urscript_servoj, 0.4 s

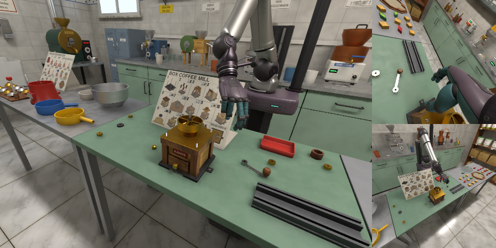R joints 42 24 32 111 35 31 -84, 511 -10 192, 1 -1 -100, 74 67 0, 58, tips 15 10 125, 23 82 126, 6 85 126, -10 41 65, -21 39 60. Torso joints 667. Base. Camera 1015 104 419, -78 -44 -45, -51 86 4
servoj([0.7261, 0.4110, 0.5665, 1.9322, 0.6140, 0.5469, -1.4620])
rq_move(101)
set_thumb([0.015, 0.010, 0.125])
set_index([0.023, 0.082, 0.126])
set_middle([0.006, 0.085, 0.126])
set_ring([-0.010, 0.041, 0.065])
set_little([-0.021, 0.039, 0.060])
set_torso([0.667])
set_base([0.000, 0.000, 0.0000])

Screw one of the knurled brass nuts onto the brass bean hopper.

servoj([0.7292, 0.5077, 0.7314, 2.1104, 0.6370, 0.4461, -1.7323])
rq_move(147)
set_thumb([0.015, 0.018, 0.125])
set_index([0.023, 0.072, 0.126])
set_middle([0.006, 0.074, 0.126])
